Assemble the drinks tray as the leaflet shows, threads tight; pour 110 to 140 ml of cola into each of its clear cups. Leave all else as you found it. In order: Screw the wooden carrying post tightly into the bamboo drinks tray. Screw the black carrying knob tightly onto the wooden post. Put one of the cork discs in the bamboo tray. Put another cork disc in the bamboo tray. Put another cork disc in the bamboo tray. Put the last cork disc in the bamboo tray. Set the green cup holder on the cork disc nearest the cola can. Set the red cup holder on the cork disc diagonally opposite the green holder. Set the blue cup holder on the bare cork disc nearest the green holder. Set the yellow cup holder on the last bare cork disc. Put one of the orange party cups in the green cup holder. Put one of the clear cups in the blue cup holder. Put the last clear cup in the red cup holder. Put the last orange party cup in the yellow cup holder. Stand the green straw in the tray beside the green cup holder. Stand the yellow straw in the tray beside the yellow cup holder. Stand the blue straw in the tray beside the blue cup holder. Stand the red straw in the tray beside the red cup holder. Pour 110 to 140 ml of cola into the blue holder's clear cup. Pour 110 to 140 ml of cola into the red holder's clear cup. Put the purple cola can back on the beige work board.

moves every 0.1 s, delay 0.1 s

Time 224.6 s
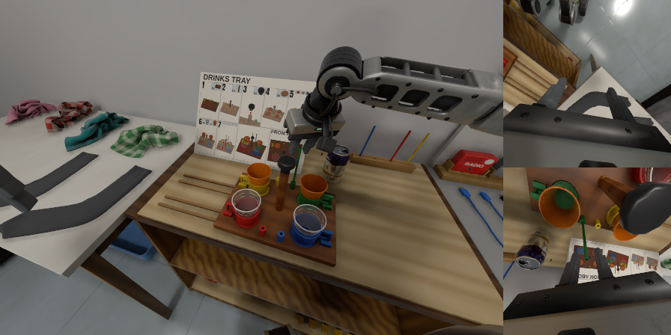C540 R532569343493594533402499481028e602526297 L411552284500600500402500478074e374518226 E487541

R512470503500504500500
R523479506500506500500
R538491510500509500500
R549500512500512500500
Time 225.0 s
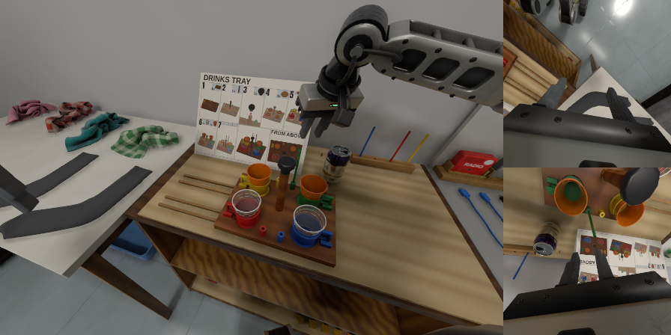C540 R540558345495594534401499488028e604521295 L411553284500600500402500478074e374518226 E487541

R555505513500514499500
R556505514500515499500
R557505514500517500500
R557506514500518500500
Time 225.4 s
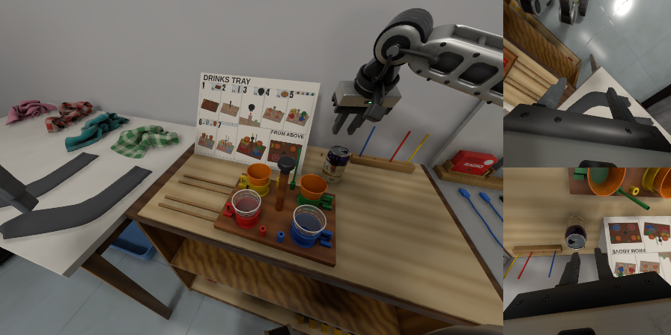C540 R564559351503594534401499510028e613524286 L411553284500600500402500478074e374518226 E487541

R557506514500519499500
R557505514500519499500
R557505513500519500500
R557505513501519500500e504500493
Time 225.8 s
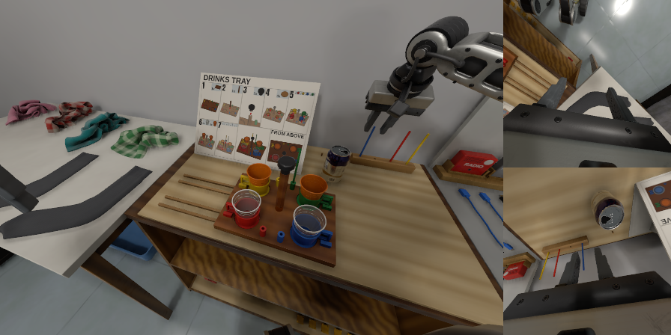C540 R589562357512594531407500538028e618527280 L411553284500600500402500478074e374518226 E487541

R557505514501518499500e502498496
R557505514500517499500
R556506513500516500500
R555505513501514500500
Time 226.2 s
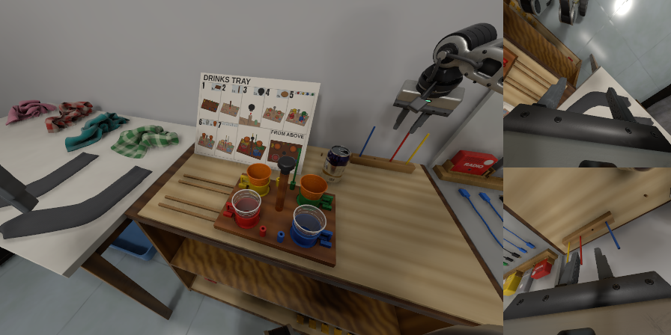C540 R614564363520594527421500561028e618526279 L411553284500600500402500478074e374518226 E487541

R552504513501512499500
R546504512500510499500
R533503510500506499500
R520502506500503499500
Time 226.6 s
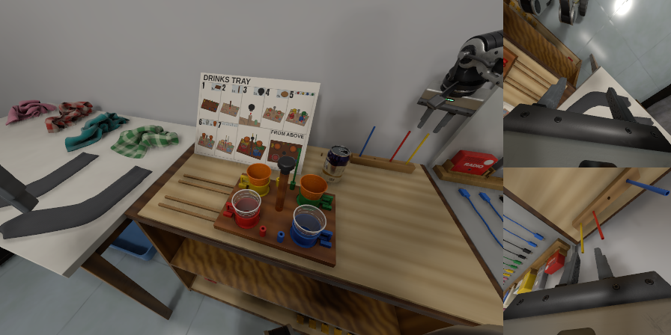C540 R636567368525594523433500574028e615526284 L411553284500600500402500478074e374518226 E487541

R509500503
hold
hold
hold
